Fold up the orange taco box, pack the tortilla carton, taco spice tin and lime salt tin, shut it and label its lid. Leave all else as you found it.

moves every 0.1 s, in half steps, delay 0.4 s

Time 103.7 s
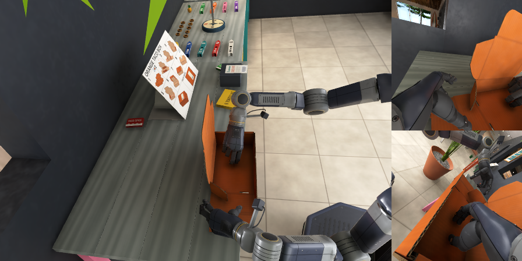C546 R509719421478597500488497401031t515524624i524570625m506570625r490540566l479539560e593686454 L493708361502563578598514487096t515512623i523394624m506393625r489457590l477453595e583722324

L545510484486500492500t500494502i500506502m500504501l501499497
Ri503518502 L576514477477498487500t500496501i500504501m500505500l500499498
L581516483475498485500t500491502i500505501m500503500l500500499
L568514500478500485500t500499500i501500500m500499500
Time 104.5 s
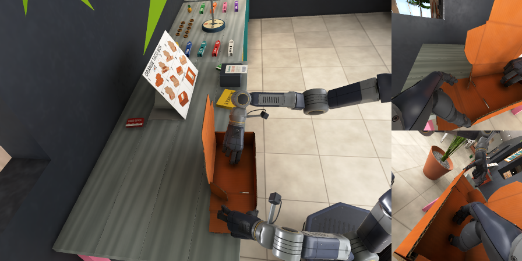C546 R509719421478597500488497401031t515524624i524570625m506570625r490540566l479539560e593686454 L509711357507574566599503487091t515505625i523401626m506398626r490460566l479461559e590724325

L466500569
L487500578
L505502583t502497501
L511502579e496500510
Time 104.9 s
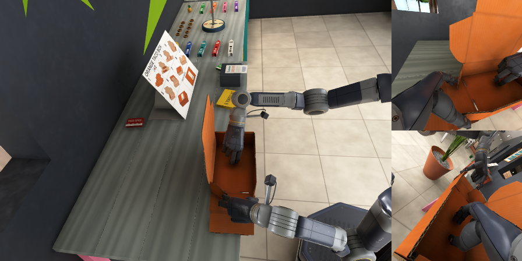C546 R509719421478597500488497401031t515524624i524570625m506570625r490540566l479539560e593686454 L507712369509577563599500487095t515509624i524399626m506399626r490460566l479461559e589724327

L511502565t504497501i501501500m500502500e497500506
L507496537t502492502i501504501m500505500r500500498l500499499
L503480500t501489502i500505501m500506500r500500497l501500497
Ri502517502 L499460466t501494501i500502500m500503500l501500497
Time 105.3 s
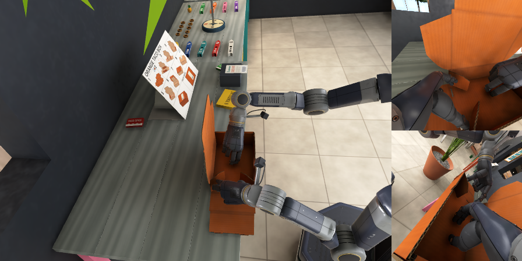C546 R509719421478597500488497401031t515524624i524569625m506570625r490540566l479539560e593686454 L505712386509577563599500486093t512507624i523400626m506399626r490460566l479461559e584722330

L494446439t500501500i500499500m500499500r500500497l501500497
L490442423t500506499i500496499m500497500r500500497
L487450409t500510498i500495499m500495500r499500500l500499500
L488462416t500508498r499500505l500501503
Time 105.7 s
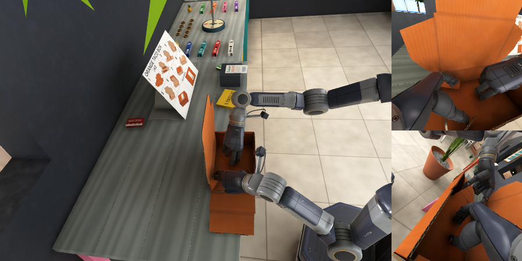C546 R509719421478597500488497401031t515524624i524569625m506570625r490540566l479539560e593686454 L506709391509577564599500487078t515497627i523405627m506404626r491460564l479461557e582722330

L493482452r499499504
Lr500500502
Lr500500501l500500501
R500500500500500500500 L500500500
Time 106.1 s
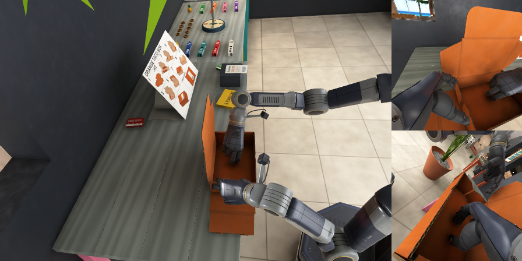C546 R509719421478597500488497401031t515524624i523569625m506570625r490540566l479539560e593686454 L504697373508577564599500487089t515504625i523400626m506400626r490460562l479460556e575718326

L499500499l500499501
Ri502507501
Ri500495500
Ri499492499
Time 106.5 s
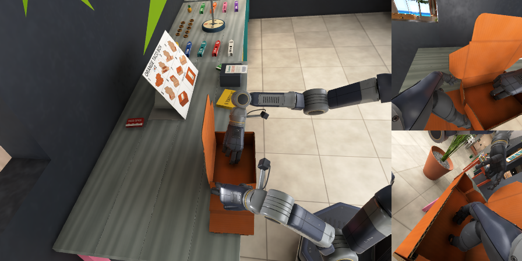C546 R509719421478598500488497401032t515524624i523570625m506570625r490540566l479539560e593686454 L504695370509577564599500487094t515507624i523399626m506399626r490460566l479462559e574717325

Ri499491499
R503504503i499490499
Ri499491499
R504516504504500498500i499490498 L504500501
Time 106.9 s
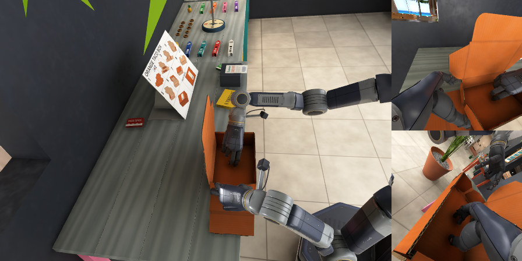C546 R509719421478597499488496401037t515523624i525582627m506570625r490540566l479539560e593686454 L503695369509577564599500487094t515507624i523399626m506399626r490460566l479461559e573717324

R509528505508502497500i499492498 L506500503
R509530508i499493499
Ri500493499
R505528513507500495500i501498500 L500500503
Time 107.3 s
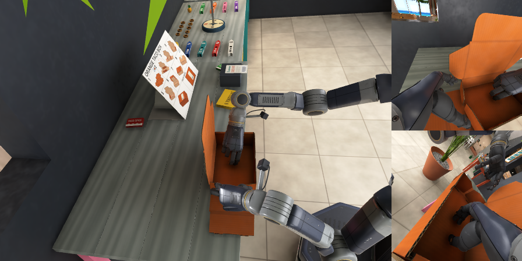C546 R509719420478597499488496401033t515523624i524573626m506570625r490540566l479539560e593686454 L504695369509577564599500487094t515507624i523399626m506399626r490460566l479461559e573717324

Rt501507499i501497500m500497499r500500499l500500499
Rt501513497i500495499m500494498r500500497l501500497
Rt501516496i500492499m500492497
Rt499494501i501498501m500503501r500500501l500500501
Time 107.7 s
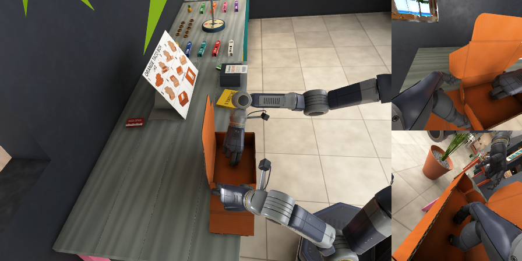C546 R509719419478598500487498401032t515523624i522571625m506570625r490540566l479539560e593686453 L504695369509577564599500487094t515507624i523399626m506399626r490460566l479461559e574717325

Ri501497502l500500502 L502500504
Ri502497502
Rl500500501
hold
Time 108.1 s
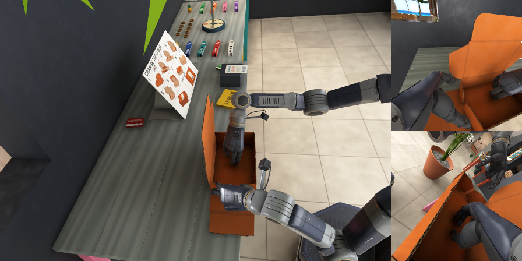C546 R509719420478598501488498401016t516537621i522572624m506563623r490540564l479539557e593686453 L504695369509577564599500487094t515507624i523399626m506399626r490460566l479461559e574717325

Ri502496500
Ri502495500
L512504484504492498500t500499500i500501500
L533518444515478492500
Ri501494499 L551530416524466486500t500498501m500501500
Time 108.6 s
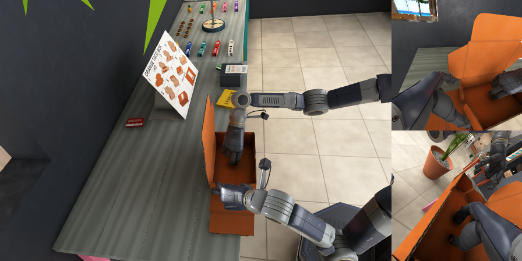C546 R509719420478598500487498401032t515524624i523572626m506570625r490540566l478539559e593686453 L504695370509577564599500487094t515507624i523399626m506399626r490460566l479461559e574717325

L556534410525464485500t500493502i500502501m500504500r500500499l500500499
L556542416524464486500t500498500i501500500m500501500r501500500l501500500
Ri501494500 L558554423522462485500t500492501i500504501m500503500r500500499l500500499
L556562434522466485500t500503499i500499499m501500500r500500501l500500501
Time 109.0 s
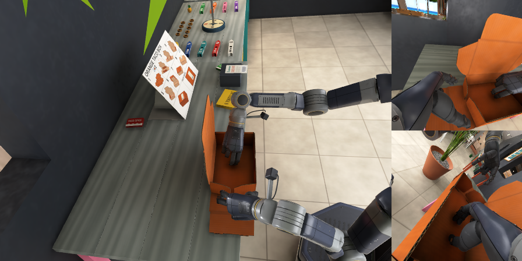C546 R509719420478598500487497401032t514524624i524572626m506570625r490540566l478539560e593686453 L509698361504571570600497498092t515506624i523400626m506399626r490460566l479461559e580720325

L548568446519472488500t500496501i500502500m500505500r500500499l500500499
L534570466514478491500t500505499i500499499m500499500r500500501l500500501
Ri501493499 L518570489
L506560514501498499500
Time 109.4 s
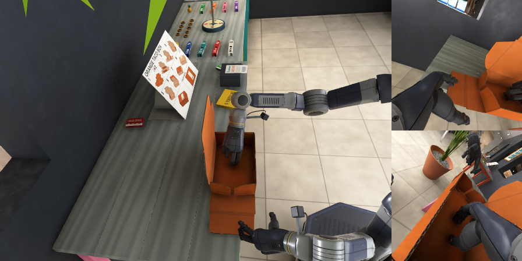C546 R509719419478598500487498401032t514524624i524571625m506570625r490540566l478539560e593686453 L521708343488557581595484525083t515500626i524402626m506402626r490460566l479461559e603727330

L503540538
L503512547497502500500t500499500i500501500m500501500
Ri501493500 L501476537493504502500t501490502i500505501m500505500r500500498l501500499
L497448527489508503500t500499500i500501500m500501500r500500499l501500500
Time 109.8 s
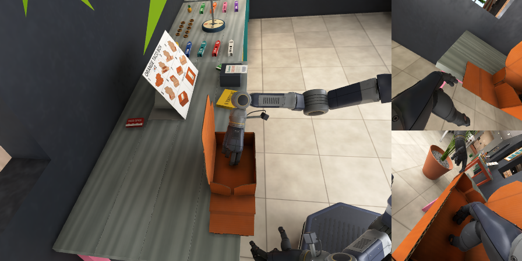C546 R509719420478598500487498401032t514524624i524571625m506570625r490540566l478539560e593686453 L527723338480550584590476535088t515504625i524402626m506402626r490460566l478461560e620727338

L497436524483512506500t500490501i500505501m500505500r500500498l500500499
L497434527482516508500t500483501i500509501m500508500r500500497l500500497
L497434535482518508500t501470499i499516501m500515499
Ri501493499 L497438544478518509500t501480498i500511500m500510499r500500497l501499497
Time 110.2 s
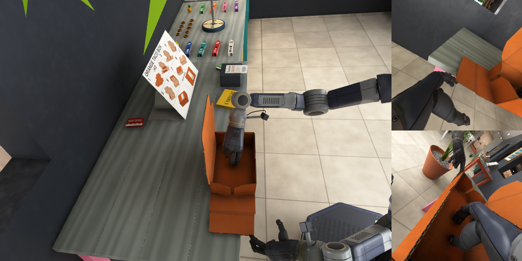C546 R509719419478598500487498401032t514524624i524571626m506570625r490540566l478539560e593686453 L527723346482553583591478534081t515500626i523404626m506404626r490460566l479461559e626726340

L498444552475520509500t500517498i501493499m500493500r500500502l500500502
Ri500493499 L498450558475522509500t499525499i502488498r500500502l500500502
L497456562474524511500i502487498m500491500
Ri500498500 L498466552476520511500i502493498r500500502l500500502
